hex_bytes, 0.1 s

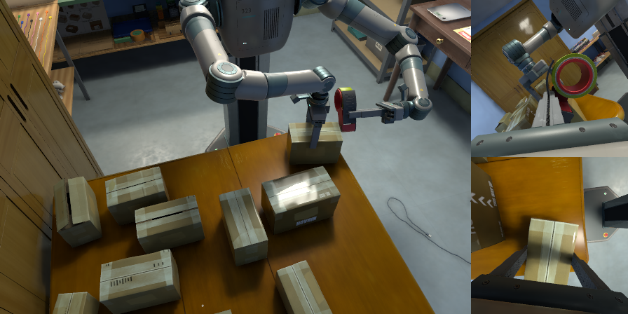R 250 965 908, -1 100 0, -1 0 100, 103. L 396 895 939, -100 1 -7, -5 52 85, 3. Base. Camera 1085, -3 77 64, 100 4 0

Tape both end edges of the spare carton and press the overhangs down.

8008008008008008003807BD79980B800800800FFF800800800
